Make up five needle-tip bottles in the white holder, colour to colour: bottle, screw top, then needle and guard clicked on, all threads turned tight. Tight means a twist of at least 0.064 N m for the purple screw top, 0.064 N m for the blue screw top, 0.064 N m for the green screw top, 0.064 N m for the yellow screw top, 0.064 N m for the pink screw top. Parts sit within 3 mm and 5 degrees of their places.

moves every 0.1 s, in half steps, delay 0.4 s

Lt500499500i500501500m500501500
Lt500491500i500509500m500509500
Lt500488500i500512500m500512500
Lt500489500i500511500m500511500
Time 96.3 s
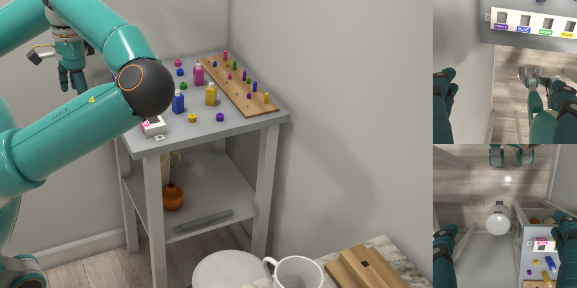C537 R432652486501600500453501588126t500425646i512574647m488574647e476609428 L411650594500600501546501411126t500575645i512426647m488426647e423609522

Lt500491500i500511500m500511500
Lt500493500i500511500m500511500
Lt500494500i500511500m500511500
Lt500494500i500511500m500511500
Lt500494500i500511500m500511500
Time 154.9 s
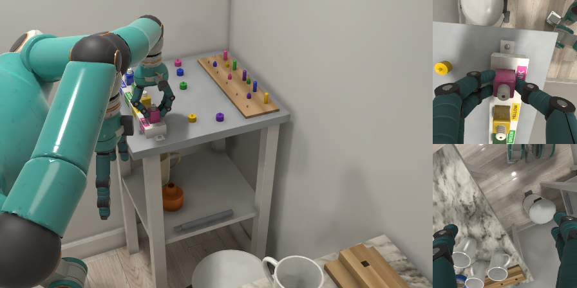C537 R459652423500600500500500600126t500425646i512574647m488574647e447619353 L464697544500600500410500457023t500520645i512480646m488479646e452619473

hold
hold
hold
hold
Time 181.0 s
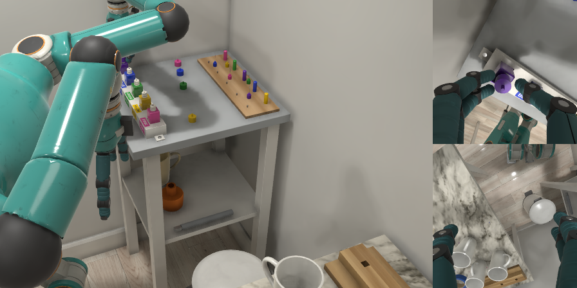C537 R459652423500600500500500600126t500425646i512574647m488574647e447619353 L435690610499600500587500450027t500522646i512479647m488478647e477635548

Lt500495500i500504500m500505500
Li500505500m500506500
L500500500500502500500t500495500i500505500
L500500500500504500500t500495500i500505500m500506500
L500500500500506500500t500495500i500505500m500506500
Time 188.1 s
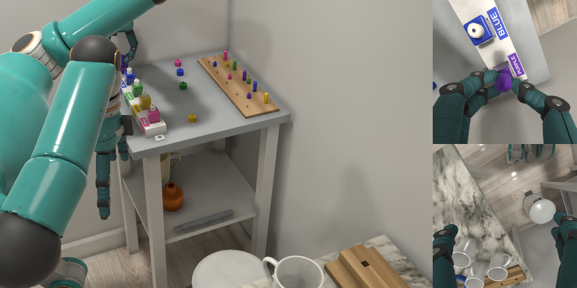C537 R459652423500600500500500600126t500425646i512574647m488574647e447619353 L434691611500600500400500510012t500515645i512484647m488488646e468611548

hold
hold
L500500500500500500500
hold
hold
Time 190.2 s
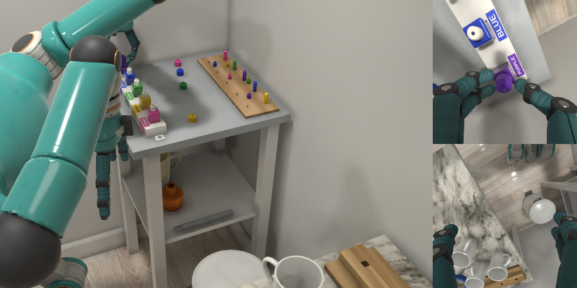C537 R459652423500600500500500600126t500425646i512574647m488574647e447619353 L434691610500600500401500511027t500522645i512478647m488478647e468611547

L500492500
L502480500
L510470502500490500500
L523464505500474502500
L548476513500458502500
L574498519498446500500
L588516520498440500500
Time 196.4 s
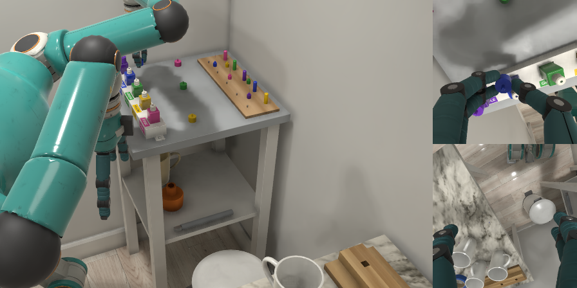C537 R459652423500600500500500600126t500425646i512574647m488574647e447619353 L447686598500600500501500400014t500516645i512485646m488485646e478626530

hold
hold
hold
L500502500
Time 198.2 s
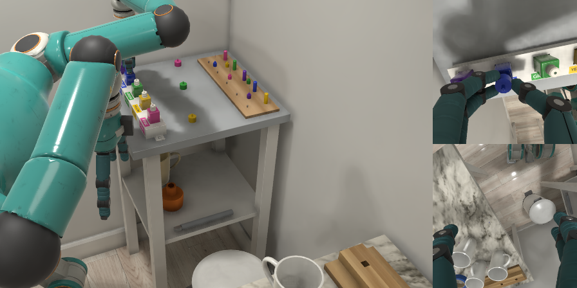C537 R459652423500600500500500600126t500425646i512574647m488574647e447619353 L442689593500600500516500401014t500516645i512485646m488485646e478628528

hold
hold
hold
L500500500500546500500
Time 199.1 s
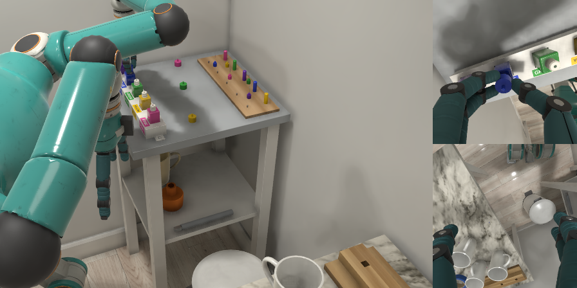C537 R459652423500600500500500600126t500425646i512574647m488574647e447619353 L442689593499600500492500400014t500516645i512486646m488485646e478627528

L500502500500608500500
L500502500500608500500e477454503
L500500500500608500500
L500500500500610500500
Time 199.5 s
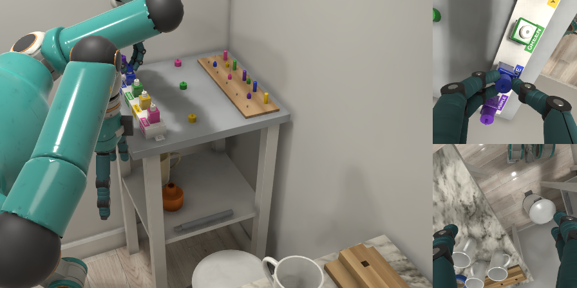C537 R459652423500600500500500600126t500425646i512574647m488574647e447619353 L441689593499600500421500439013t500516645i512486646m488485646e475619527

L502502502500610500500
L502502502500602500500
L502500500500562500500
L500500500500522500500
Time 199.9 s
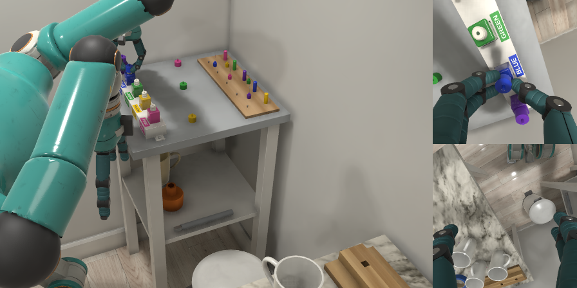C537 R459652423500600500500500600126t500425646i512574647m488574647e447619353 L441690594500600501401500517013t500516645i512486646m488485646e470609528

hold
hold
L500500500500498500500t500493497i500505498m500505498
Lt500498499i500502499m500502499
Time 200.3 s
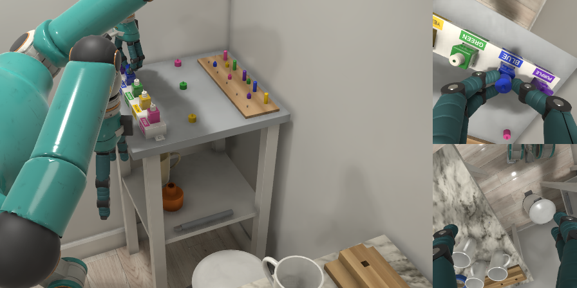C537 R459652423500600500500500600126t500425646i512574647m488574647e447619353 L441690594500600500428500569013t500516645i512486646m488485646e465602529

L500502500500496500500t500501500i500499500m500499500
L500502500500492500500t500502500i500498500m500498500
L500500498500482500500t500503500i500497500m500496500
L500500500500466500500t500504500i500495500m500495500
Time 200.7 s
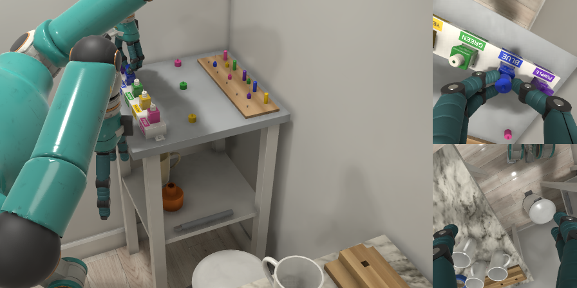C537 R459652423500600500500500600126t500425646i512574647m488574647e447619353 L441690594500600500428500569014t500516645i512486646m488485646e465602529

L500500500500434500500t500504500i500494500m500495500e515522497
L500500500500408500500i500496500
L500500500500396500500
L500500498500394500500
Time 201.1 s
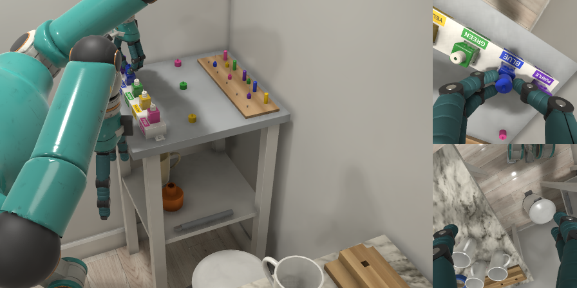C537 R459652423500600500500500600126t500425646i512574647m488574647e447619353 L441690594500600500421500561019t500519645i512483646m488483646e466603529

L500502498500394500500
L500500500500392500500
L500500500498392500500e516534502
L500500500498394500500
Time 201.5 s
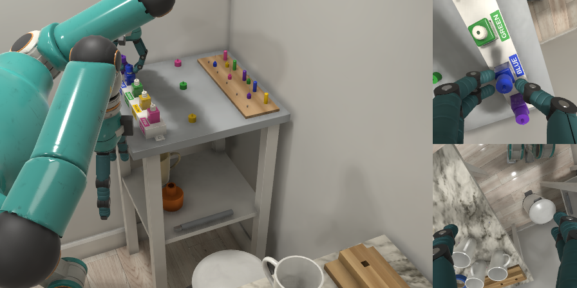C537 R459652423500600500500500600126t500425646i512574647m488574647e447619353 L441690594500600501400500496027t500522645i512479647m488479646e471610528

L500500500500394500500
L502500500500394500500
L502502498500394500500
L500500500500394500500e510532500
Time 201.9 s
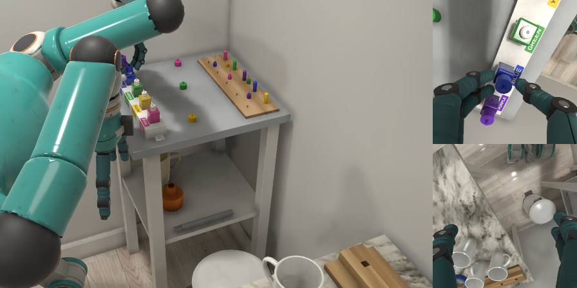C537 R459652423500600500500500600126t500425646i512574647m488574647e447619353 L442690593500600500435500424027t500522645i512479647m488478646e475619527

L500500500500392500500
L502500502500392500500
L502500502500394500500
L500500500500394500500e503522507
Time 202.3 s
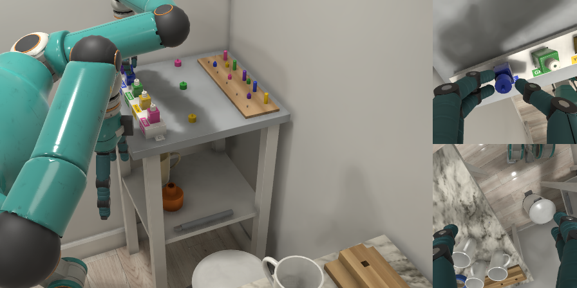C537 R459652423500600500500500600126t500425646i512574647m488574647e447619353 L442690593500600500510500400027t500522645i512479647m488478646e478628528

L500500500500394500500
L500500502500392500500
L500502502500392500500
L500500502498394500500
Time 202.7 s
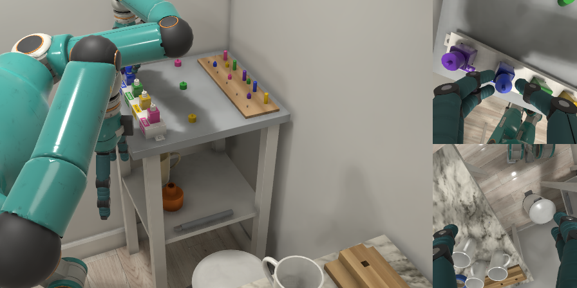C537 R459652423500600500500500600126t500425646i512574647m488574647e447619353 L442690593500600500579501439027t500522645i512479647m488478646e480636529

L500500502498394500500e501502506
L500500502500392500500e500492500
L498500500500392500500
L498498500500394500500e500500502
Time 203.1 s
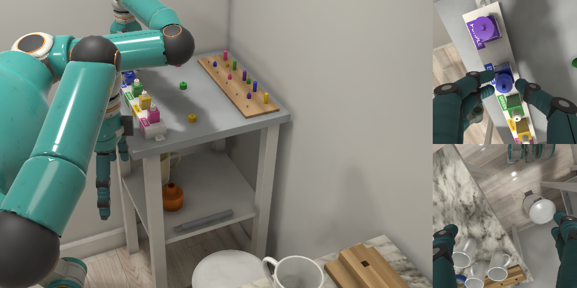C537 R459652423500600500500500600126t500425646i512574647m488574647e447618353 L442690594500600500599500516027t500522645i512479647m488478646e481641530

L500500502500394502500e498488498
L500500500500394502500
L498500500500394500500
L498502500500400500500e500520508
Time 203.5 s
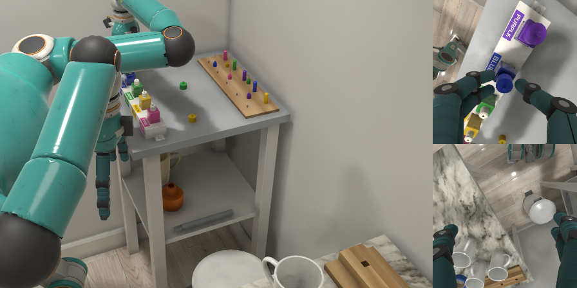C537 R459652423500600500500500600126t500425646i512574647m488574647e447619353 L442690594500600500556500583027t500522645i512479647m488478646e481643531

L500500500500438500500
L500500500500478500500
hold
hold
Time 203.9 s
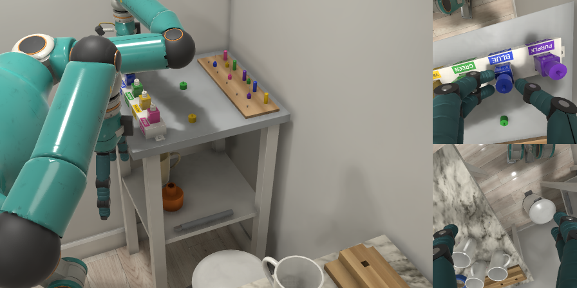C537 R459652423500600500500500600126t500425646i512574647m488574647e447619353 L442690594500600500480500598027t500522645i512479647m488478646e481644532

L500500500500502500500t500496500i500504500m500504500
Lt500495500i500505500m500505500
L500500500500504500500
L500500500500506500500t500495500i500505500m500505500
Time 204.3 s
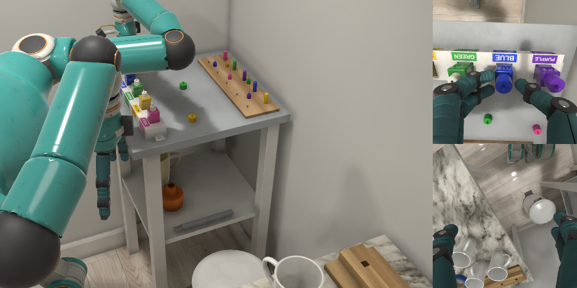C537 R459652423500600500500500600126t500425646i512574647m488574647e447619353 L442690594500600500462500592027t500522645i512479647m488478646e481646532

L500500500500514500500t500495500i500505500m500505500
L500500500500528500500t500500501i500505500
L500500500500560500500t500497499i500502499m500502499
L502500500500592500500t500491496i500505497m500505497
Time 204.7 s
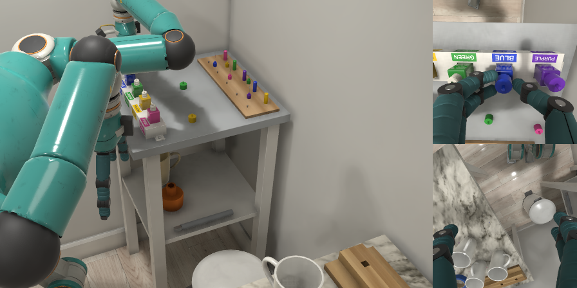C537 R459652423500600500500500600126t500425646i512574647m488574647e447619353 L442690594500600500464500593018t500518645i512483647m488483646e481646532

L502502500500606500500t500486493i500508496m500508496e498472491
L502500498500608500500t500485493i500510496m500510496
L502498498500608500500t500487495
L500500498500608500500
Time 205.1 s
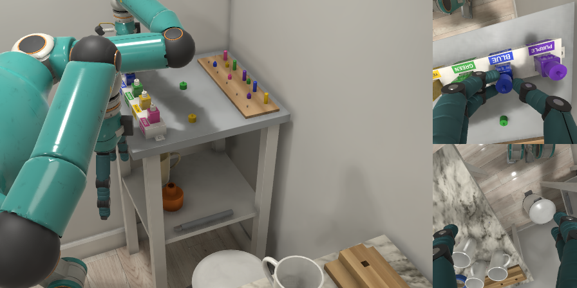C537 R459652423500600500500500600126t500425646i512574647m488574647e447619353 L442690594500600500498500600015t500517646i512485647m488485647e481644532

L500502498500606500500e495468493
L500500498500606498500
L500500498500608498500
L500500500500608500500e491464494
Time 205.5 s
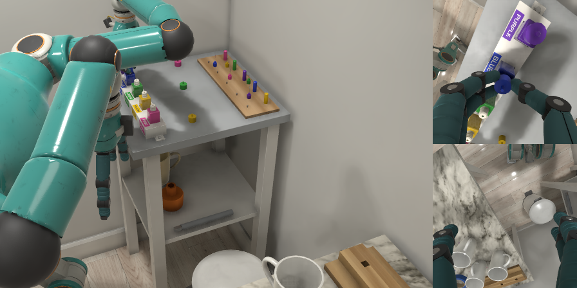C537 R459652423500600500500500600126t500425646i512574647m488574647e447619353 L442690594499600500572500570013t500515645i512486646m488485646e480638530

L500500500500608500500
L500500498500608500500
L500500498500608500500
L500500498500608500500e487462495
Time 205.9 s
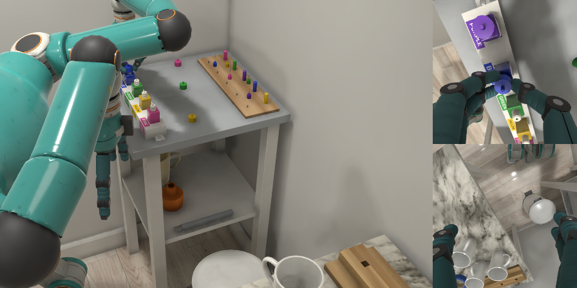C537 R459652423500600500500500600126t500425646i512574647m488574647e447619353 L442690594500600500600500496013t500515645i512486646m488485646e479631529

L498500498500608498500
L498500500500606498500
L500500500500606500500e482458500
L500500500500608500500
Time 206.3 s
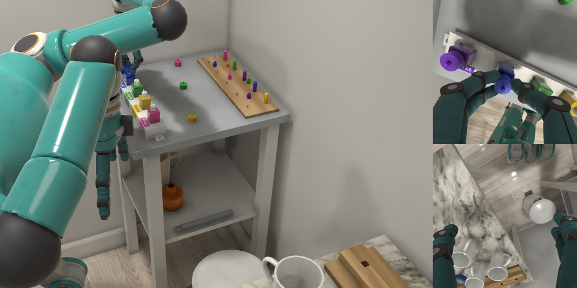C537 R459652423500600500500500600126t500425646i512574647m488574647e447619353 L442690594499600500565500424013t500515645i512486646m488485646e477624528

L498500500500608500500
L498500500500608500500e474456504
L500500500500608500500
L500498500500608500500e485478505
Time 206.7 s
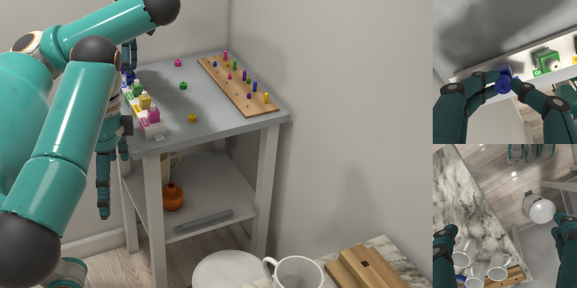C537 R459652423500600500500500600126t500425646i512574647m488574647e447619353 L442690593500600500489500401013t500515645i512486646m488485646e473615527

L500498500500606500500e496494501
L500500502500606500500e500500502
L500500502500608500500e506508501
L500500502500608500500
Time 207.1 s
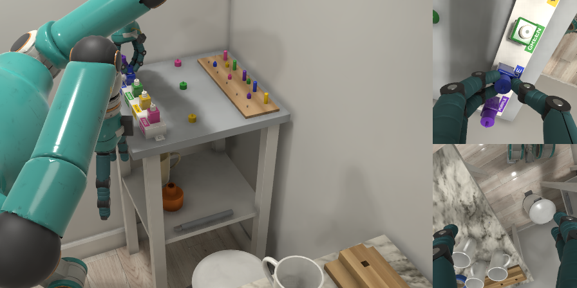C537 R459652423500600500500500600126t500425646i512574647m488574647e447619353 L441690593500600500420500440013t500515645i512486646m488485646e468605529

L502500500500608500500
L502500500500600500500
L500500500500562500500
L500500500500522500500
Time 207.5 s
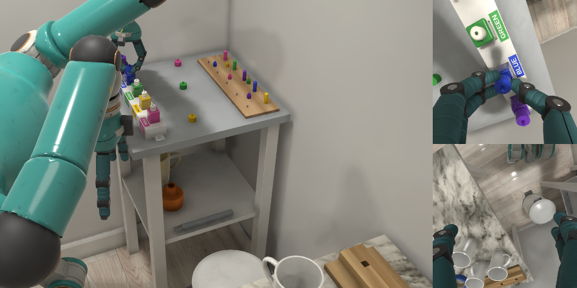C537 R459652423500600500500500600126t500425646i512574647m488574647e447619353 L441690594499600500402499518013t500515645i512486646m488485646e468605529

hold
hold
hold
L500500500500498500500t500494498i500505499m500505499
